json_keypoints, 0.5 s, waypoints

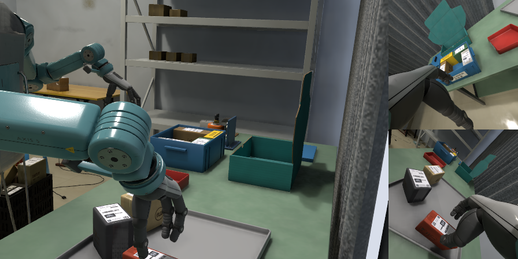R 552 -418 915, 0 0 -100, 53 85 0, 53, tips 15 13 124, 21 81 125, 4 81 125. L 360 415 972, 0 0 -100, -100 0 0, 96, tips 15 12 123, 21 -106 124, 4 -106 125. Base. Camera 580 -968 1229, 4 97 -23, 100 -3 5
{"right": {"points": [551.5, -418.0, 1034.5, 532.6, -448.4, 914.3, 571.0, -386.6, 914.7], "thumb": [15.1, 13.0, 124.5], "index": [20.7, 80.6, 125.5], "middle": [4.3, 81.1, 125.4]}, "left": {"points": [360.3, 414.5, 1091.8, 302.3, 414.5, 971.8, 418.3, 414.5, 971.8], "thumb": [15.1, 12.0, 123.1], "index": [21.2, -105.7, 124.2], "middle": [4.1, -106.2, 125.3]}, "base": [0.0, 0.0, 0.000]}

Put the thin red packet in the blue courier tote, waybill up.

{"right": {"points": [553.8, -418.5, 1003.1, 537.5, -444.7, 883.0, 570.6, -391.3, 883.3], "thumb": [15.1, 21.4, 123.5], "index": [20.6, 75.1, 124.5], "middle": [4.3, 77.6, 124.4]}, "left": {"points": [360.4, 414.4, 1091.7, 302.4, 414.5, 971.7, 418.4, 414.5, 971.7]}, "base": [0.2, 0.2, 0.000]}
